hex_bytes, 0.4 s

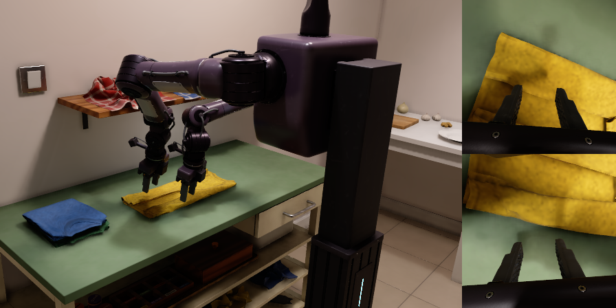R -118 646 1425, -15 97 21, 45 -12 88, 43. L -253 646 1492, -18 94 28, 46 -17 87, 44. Base. Camera 1492, 1 33 94, 100 -4 0

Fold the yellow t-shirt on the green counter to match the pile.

8017F37FD7F97FE7FE9CD8037EF7FB7FA7FE7FE9A2854CE2688
